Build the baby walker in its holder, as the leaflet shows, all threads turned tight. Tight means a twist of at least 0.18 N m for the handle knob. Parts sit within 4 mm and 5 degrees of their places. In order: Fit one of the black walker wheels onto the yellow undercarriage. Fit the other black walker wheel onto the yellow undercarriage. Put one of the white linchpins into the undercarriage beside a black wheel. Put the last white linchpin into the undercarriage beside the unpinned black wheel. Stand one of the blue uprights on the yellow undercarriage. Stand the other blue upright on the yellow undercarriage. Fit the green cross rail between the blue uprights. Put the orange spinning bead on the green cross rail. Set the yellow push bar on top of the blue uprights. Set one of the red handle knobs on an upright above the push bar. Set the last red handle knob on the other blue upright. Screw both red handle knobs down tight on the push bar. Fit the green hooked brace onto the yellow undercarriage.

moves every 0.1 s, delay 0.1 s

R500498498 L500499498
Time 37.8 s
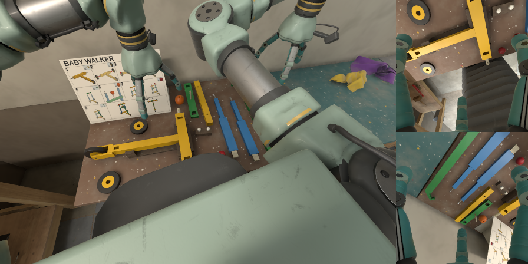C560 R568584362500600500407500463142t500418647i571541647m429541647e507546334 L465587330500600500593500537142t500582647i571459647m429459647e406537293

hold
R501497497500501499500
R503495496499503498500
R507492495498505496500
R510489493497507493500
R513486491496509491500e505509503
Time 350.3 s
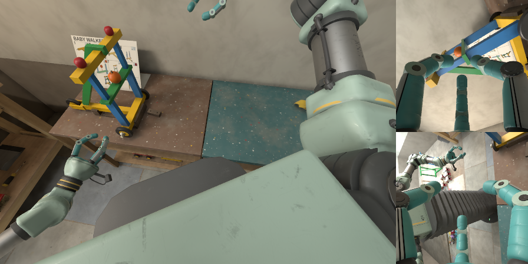C560 R496547375435560454553580530069t500458646i537521647m463522646e563534341 L408628312525508596493600494030t500523647i520489647m480488647e366593198

L488491514496515520500
L487491513497514519500
L486491511498514519500
L485491510498514519500e486458528
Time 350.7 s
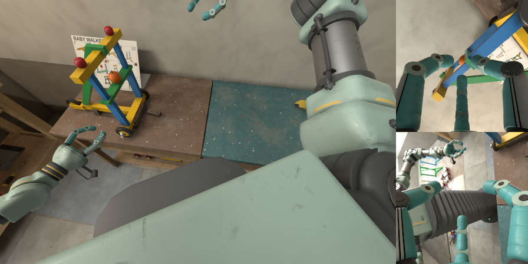C560 R496547375435560454553580530069t500458646i537521647m463522646e563533341 L404625317538519590470595493030t500523647i520489647m480488647e362583204

L485492508498515519500e489460528
L485492508498515519500e492464528
L482494508499517523500e494464531
L479497510500521529500e496463536
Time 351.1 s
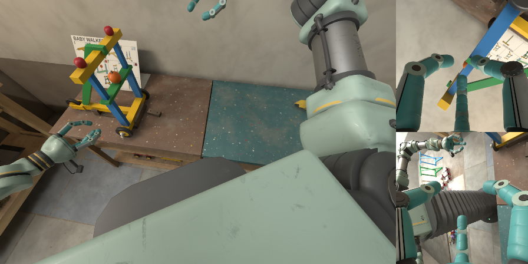C560 R497547375435560454553580530069t500458646i537521647m463522646e563533341 L399623320547530583450587498030t500523647i520489647m480488647e358571211

L477503511500524535500e498460539
L479510512500526540500e501462545
L484518513500525542500e504465550
L492525515499525544500e510467557
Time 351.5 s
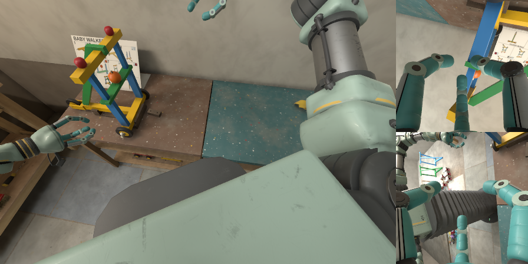C560 R497547375435560454553580530069t500458646i537521647m463522646e563533341 L393625324553547571425565513030t500523647i520489647m480488647e357559222

L500526515498522540500e514467559
L505523513497517533500
L507518510497512526500
L507515509497509521500
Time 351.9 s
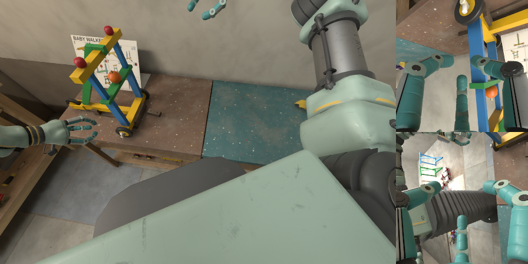C560 R497547375435560454553580530069t500458646i537521647m463522646e563533341 L391634328543569558410528534030t500523647i520489647m480488647e360548238

L508515508497509519500
L508516508496509518500
L509517508495508517500
L509517509495507517500
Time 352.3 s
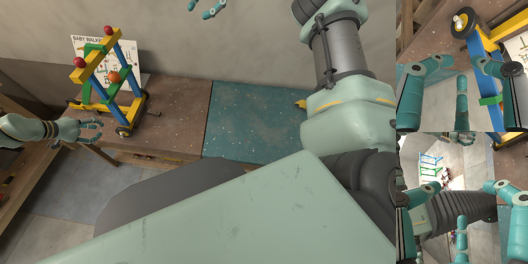C560 R497546375435560454553580530069t500458646i537521647m463522646e563533341 L392639331532580551410509543030t500523647i520489647m480488647e365542251

L510517509495507517500e517505531
L510518509495507517500e518507531
L511524512495508518500e522515536
L512532514494508519500e526521539
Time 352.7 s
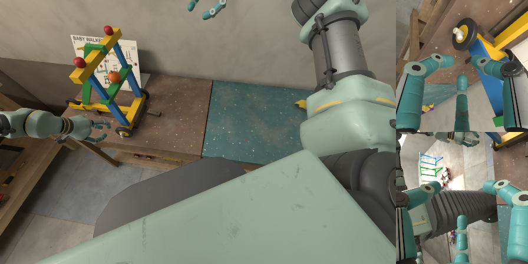C560 R497547375435560454553580530069t500458646i537521647m463522646e563533341 L395646333521588544414495551030t500523647i520489647m480488647e371542261

L512536513494507517500e524530535
L510534510496505512500e517533524
L505526505498502507500e510531512
L502519501e504525505
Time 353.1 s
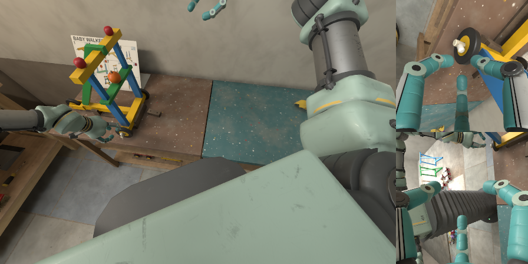C560 R497547375435560454552580529069t500458646i537521647m463522646e563534340 L398657338508593536420484558030t500523647i520489647m480488647e377549271

Le501516501
L501504499
hold
hold
